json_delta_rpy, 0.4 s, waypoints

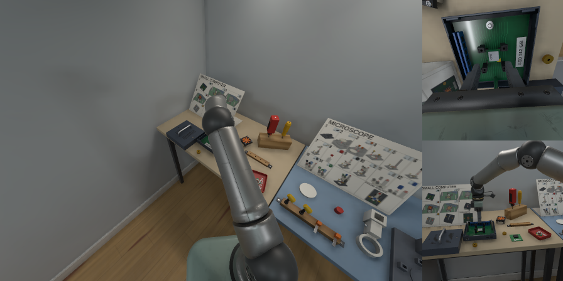R 706 43 96, 0 0 -100, -67 74 0, 47. Head -5 46. Camera 13 144 740, 69 -6 -72, -8 -100 0

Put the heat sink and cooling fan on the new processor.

{"arm": {"position": {"x": -8.0, "y": -56.5, "z": 19.7}, "rotation": {"roll": 0.0, "pitch": 0.2, "yaw": -6.1}, "grip": 0.73}}
